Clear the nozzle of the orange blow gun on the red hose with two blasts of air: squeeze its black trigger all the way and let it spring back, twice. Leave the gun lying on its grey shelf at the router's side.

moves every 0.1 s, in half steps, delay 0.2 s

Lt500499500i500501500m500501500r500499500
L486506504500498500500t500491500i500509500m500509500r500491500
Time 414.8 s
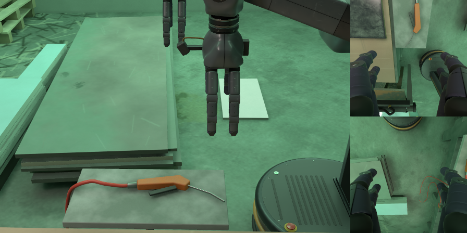C531 R495609567500600500495500400151t522413676i522587676m478587676r478413676e551558659 L520612451500600500505500600151t522588676i522412676m478412676r478588676e622575430

L462514511500496500500t500488500i500512500m500512500r500488500
L438528518500494500500t500489500i500511500m500511500r500489500
Re500500498 L423540522500494500500t500492500i500511500m500511500r500489500e438452512
L419550524500492500500t500495500i500511500m500511500r500489500e432444518
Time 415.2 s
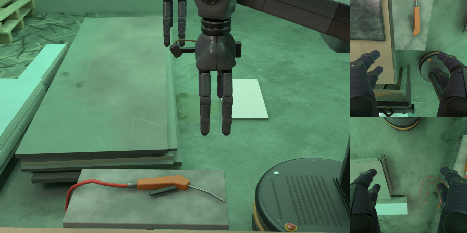C531 R495609567500600500495500400151t522413676i522587676m478587676r478413676e551558659 L512616453500600500502500600132t522576676i522424676m478424676r478576676e616570430

L419560522500492502500t500495500i500511500m500511500r500489500e429438524
L429572520500492502500t500494500i500511500m500511500r500489500
L440578518500492504500t500493500i500511500m500511500r500489500e445462525
L454586513500492504500t500492500i500511500m500511500r500489500e451472525
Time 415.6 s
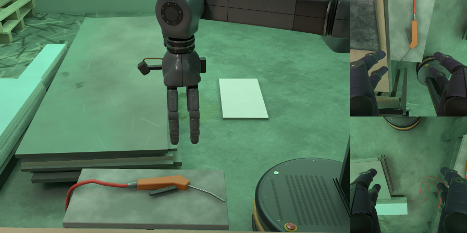C531 R495609567500600500495500400151t522413676i522587676m478587676r478413676e551558659 L495629458502600500496500600112t522568676i522437676m478437676r478563676e601558435

L464586509500492504500t500492500i500504500m500504500r500496500e457476525
L478578507500494502500t500491500i500504500m500504500r500496500e465486521
L488564504500496502500t500491500e474492515
L494542502t500495500i500514499m500514499r500486499e486496508
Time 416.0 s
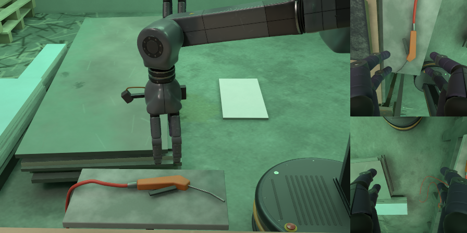C531 R495609567500600500495500400151t522413676i522587676m478587676r478413676e551558659 L487647460501600500490500600093t522558676i522446676m478446676r478554676e590552442

L500518500500498502500t500500499i500501500m500501500r500499500e498498502
Lt500495500i500506500m500506500r500494500
L500498500t500499500i500494500m500494500r500506500
Li500501500m500501500r500499500
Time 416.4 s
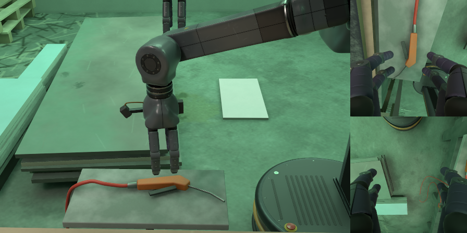C531 R495609567500600500495500400151t522413676i522587676m478587676r478413676e551558659 L487653460501600500489500599082t522553676i522452676m478452676r478548676e588552443

L496514502t500495500i500503500m500503500r500497500
L494538502500500502500t500495500
L492558500t500495500e472496517
L490568498i500504500m500504500r500496500e463492525
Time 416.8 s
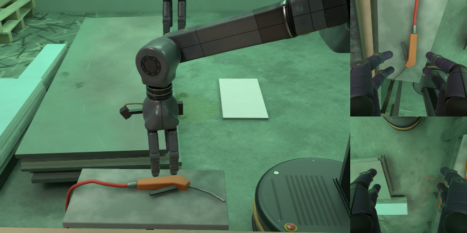C531 R495609567500600500495500400151t522413676i522587676m478587676r478413676e551558659 L486656461500600500489500599075t522548676i522454676m478454676r478546676e586552444

L492564500t500492499i500512498m500512498r500488498e463492527
L496558500t500497499i500504499m500504499r500496499e471500521
L498542500t500499500i500497500m500497500r500503500e480506513
L502532500t500503501
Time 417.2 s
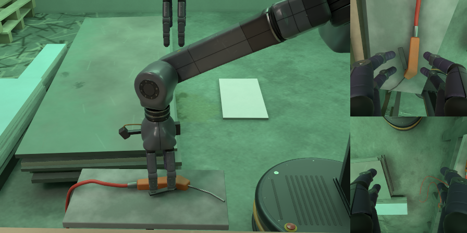C531 R495609567500600500495500400151t522413676i522587676m478587676r478413676e551558659 L484672460500600500489500599061t522542675i522462675m478462675r478538675e578551449

L502518500
Lt500501500
hold
hold
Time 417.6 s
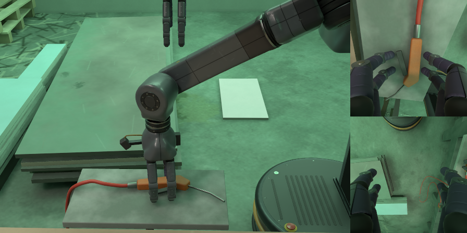C531 R495609567500600500495500400151t522413676i522587676m478587676r478413676e551558659 L484675460500600500489500599069t522545676i522456676m478456676r478544676e576552450

L500500500t500499500i500501500m500501500r500499500
Lt500491500i500509500m500509500r500491500
Lt500488500i500512500m500512500r500488500
Lt500488500i500512500m500512500r500488500
Lt500492500i500499500m500512500r500488500
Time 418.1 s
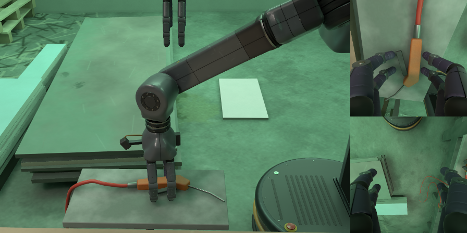C531 R495609567500600500495500400151t522413676i522587676m478587676r478413676e551558659 L484675460500600500489500599055t522536676i522463676m478464676r478536676e576552450

Lt500498500i500502500m500503500r500499500
Lt500488496i500522494m500515495r500484495
Lt500476491i500542485m500531487r500468487
Lt500469487i500548480m500540481r500458481
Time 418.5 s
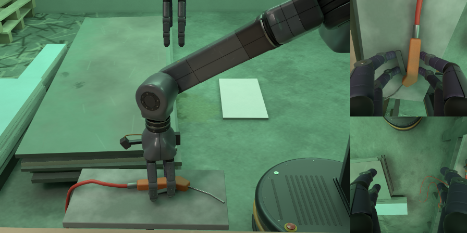C531 R495609567500600500495500400151t522413676i522587676m478587676r478413676e551558659 L484675460500600500489500599051t522533676i522463676m478471676r478532676e576552450

Lt500474489i500535485
Li500534486r500460482
Lt500475490r500461482
hold
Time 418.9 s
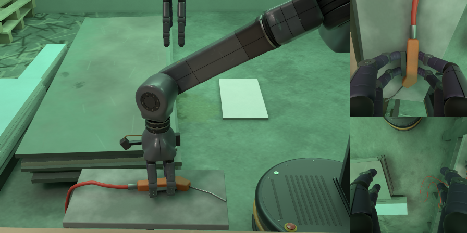C531 R495609567500600500495500400151t522413676i522587676m478587676r478413676e551558659 L484675460500600500489500599036t522528674i522473674m478474674r478528674e576553450

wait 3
L502496502
hold
hold
L500498500t500476490i500533486m500535484r500463483
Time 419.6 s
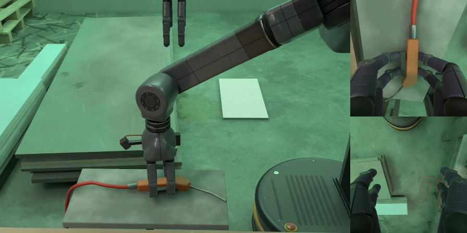C531 R495609567500600500495500400151t522413676i522587676m478587676r478413676e551558659 L484675461500600500489500599036t522528674i522473674m478474674r478528674e577552450

Lt500488496i500516495m500518494r500481494
Lt500501500i500500501m500500501r500500501
Lt500502500i500499500m500499500r500501500
Lt500503500i500498500m500498500r500502500
Lt500501499i500500499m500498499r500502499
Lt500506500i500496500m500490500r500507500
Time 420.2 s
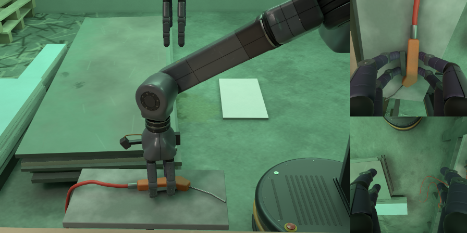C531 R495609567500600500495500400151t522413676i522587676m478587676r478413676e551558659 L484675461500600500489500599047t522533675i522467675m478471675r478532676e576552450

Lt500508500i500494500m500487501r500510500
Lt500508500i500494500m500490501r500509500
Lt500504501m500495501r500504501
Lt500500501i500498501
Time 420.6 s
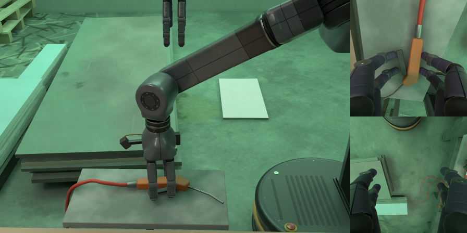C531 R495609567500600500495500400151t522413676i522587676m478587676r478413676e551558659 L484675461500600500489500599061t522541675i522461675m478461675r478540675e576552450

hold
Lr500499500
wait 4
L500500500
L500502500
hold
hold
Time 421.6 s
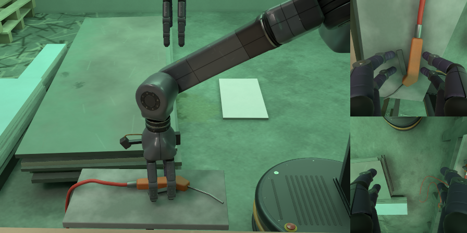C531 R495609567500600500495500400151t522413676i522587676m478587676r478413676e551558659 L484675460500600500489500599065t522542676i522458676m478458676r478542676e576552450

Lt500495500i500505500m500505500r500495500
Lt500488500i500512500m500512500r500488500
Lt500488500i500512500m500512500r500488500
Lt500496500i500513500m500512500r500488500
Lt500498499i500504499m500501500r500499500
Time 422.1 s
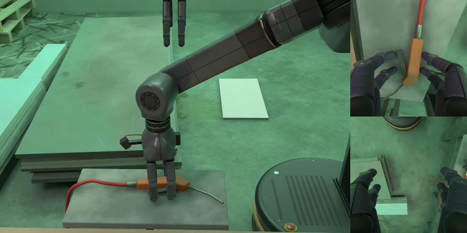C531 R495609567500600500495500400151t522413676i522587676m478587676r478413676e551558659 L484675461500600500489500599054t522536676i522463676m478465676r478535676e576552450

Lt500486495i500522493m500515495r500483494
Lt500473490i500537485m500531487r500466486
Lt500467487i500545480m500540481r500457480
Lt500473490i500535485m500539482
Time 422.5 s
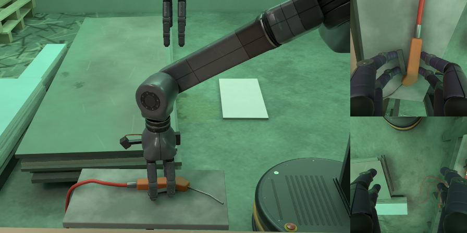C531 R495609567500600500495500400151t522413676i522587676m478587676r478413676e551558659 L484675460500600500489500599037t522529674i522473674m478473674r478528675e576553450

Lt500474490r500461482
Li500535485m500539482
hold
hold
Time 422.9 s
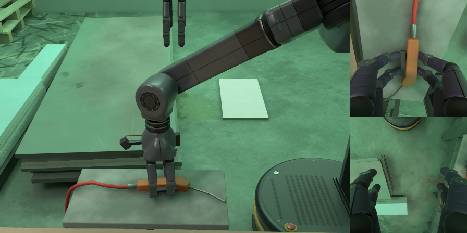C531 R495609567500600500495500400151t522413676i522587676m478587676r478413676e551558659 L484675461500600500489500599035t522527674i522473674m478473674r478527674e576553450

hold
hold
L502496500
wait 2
Lt500476491i500534486m500537483r500463483
Lt500488496i500517495m500519494r500481494
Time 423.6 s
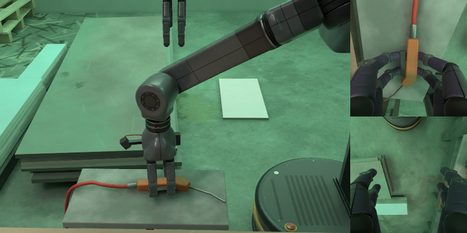C531 R495609567500600500495500400151t522413676i522587676m478587676r478413676e551558659 L484675460500600500489500599036t522528674i522473674m478473674r478527674e576552450

Lt500501500i500500501m500500501r500500501
Lt500502500i500499500m500499500r500501500
Lt500502500i500498500m500498500r500502500
Lt500501499i500500498m500497499r500502499
Lt500506500i500496499m500491500r500508500
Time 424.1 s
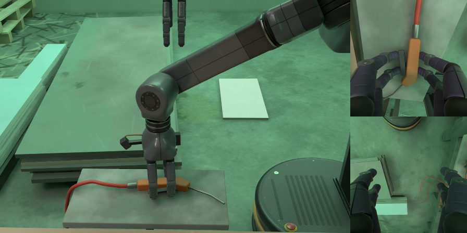C531 R495609567500600500495500400151t522413676i522587676m478587676r478413676e551558659 L484675460500600500489500599050t522534675i522465676m478470675r478532676e576552450

Lt500515500i500488499m500482500r500517499
Lt500516500i500487500m500485501r500517500
Lt500509501i500490501r500510501
Lt500501501i500497501r500502501
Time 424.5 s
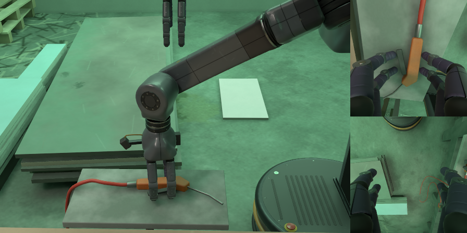C531 R495609567500600500495500400151t522413676i522587676m478587676r478413676e551558659 L484675460500600500489500599073t522547675i522455675m478455675r478546675e577552450

L500486500
L500464500t500498500
L500440500i500501500
L502418500
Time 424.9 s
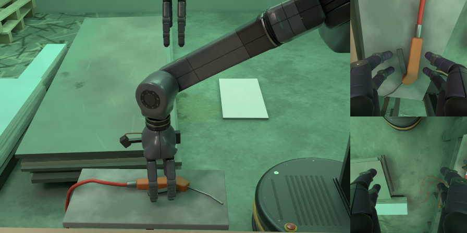C531 R495609567500600500495500400151t522413676i522587676m478587676r478413676e551558659 L484671460499600500489500599077t522548676i522452676m478453676r478548676e578551449

L500408500
L500408502
L500420500
L500438500
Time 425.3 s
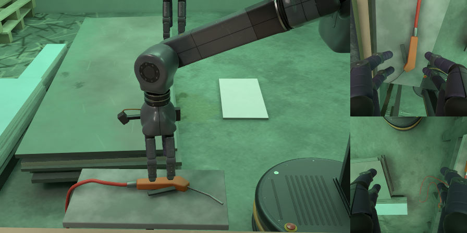C531 R495609567500600500495500400151t522413676i522587676m478587676r478413676e551558659 L484650460499600500489500599076t522548676i522452676m478453676r478548676e584546447

L500464500
L500486500
hold
hold
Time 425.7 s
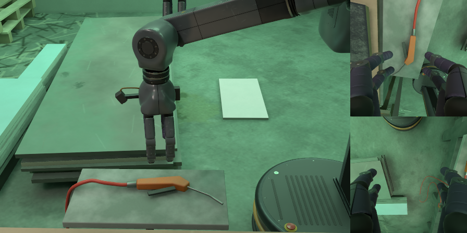C531 R495609567500600500495500400151t522413676i522587676m478587676r478413676e551558659 L484643460499600500489500599076t522548676i522452676m478453676r478548676e587543446

hold
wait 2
L500502502
hold
hold
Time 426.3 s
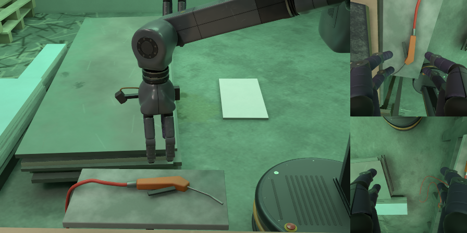C531 R495609567500600500495500400151t522413676i522587676m478587676r478413676e551558659 L484644460500600500489500599076t522548676i522452676m478453676r478548676e586543446

hold
hold
hold
hold
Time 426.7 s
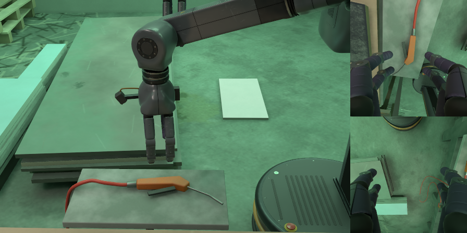C531 R495609567500600500495500400151t522413676i522587676m478587676r478413676e551558659 L484644461500600500489500599076t522548676i522452676m478453676r478548676e586543446

hold
hold
hold
hold
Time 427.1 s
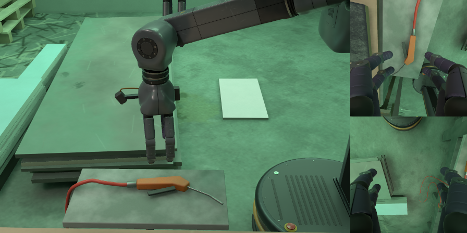C531 R495609567500600500495500400151t522413676i522587676m478587676r478413676e551558659 L484644461500600500489500599076t522548676i522452676m478453676r478548676e586543446

done
